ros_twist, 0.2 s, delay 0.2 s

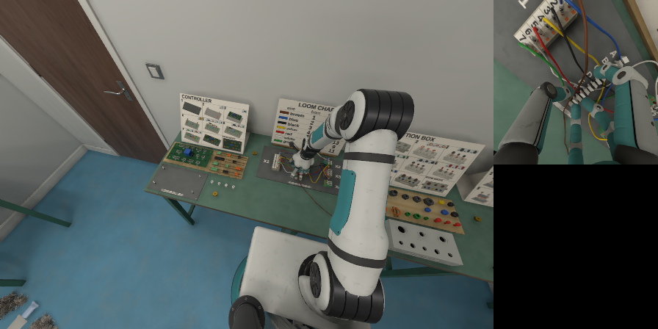R 595 62 927, 15 2 -99, -9 -100 -3, 20, tips 0 -18 147, 55 -18 147, 11 14 147, -11 15 147, -53 -17 146. Base. Camera 11 205 1760, 53 14 -83, 25 -97 0

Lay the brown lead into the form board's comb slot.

twist: {linear: {x: 0.001, y: 0.005, z: -0.042}, angular: {x: 0.00, y: 0.00, z: 0.00}}
gripper: {position: 0.020}
thumb: {thumb_x: 0.000, thumb_y: 0.000, thumb_z: 0.000}
index: {index_x: 0.000, index_y: 0.000, index_z: 0.000}
middle: {middle_x: 0.000, middle_y: 0.000, middle_z: 0.000}
ring: {ring_x: 0.000, ring_y: 0.000, ring_z: 0.000}
little: {little_x: 0.000, little_y: 0.000, little_z: 0.000}
cmd_vel: {linear: {x: 0.000, y: 0.000}, angular: {z: 0.00}}
